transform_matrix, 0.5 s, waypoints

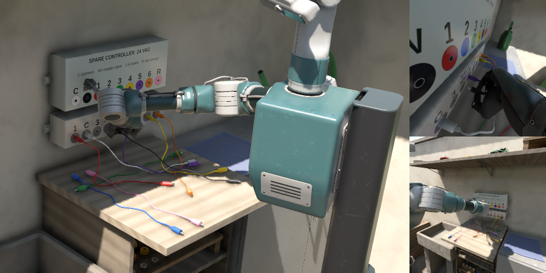R 658 -317 105, 41 -24 -88, -26 -95 14, 0, tips 18 37 105, 18 58 107, 6 46 63, -10 44 56, -22 42 51. Base. Camera -255 1251 864, 35 -86 -38, -91 -41 9
matrix: 0.874 -0.263 0.408 0.658 -0.175 -0.955 -0.240 -0.317 0.453 0.138 -0.881 0.105; gripper: 0.000; thumb: 0.018 0.037 0.105; index: 0.018 0.058 0.107; middle: 0.006 0.046 0.063; ring: -0.010 0.044 0.056; little: -0.022 0.042 0.051
base: 0.000 0.000 0.000

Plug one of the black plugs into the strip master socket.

matrix: 0.878 -0.276 0.390 0.664 -0.163 -0.940 -0.298 -0.320 0.450 0.198 -0.871 0.102; thumb: 0.019 0.044 0.102; index: 0.020 0.050 0.103; middle: 0.006 0.045 0.062; ring: -0.010 0.044 0.055; little: -0.021 0.041 0.052
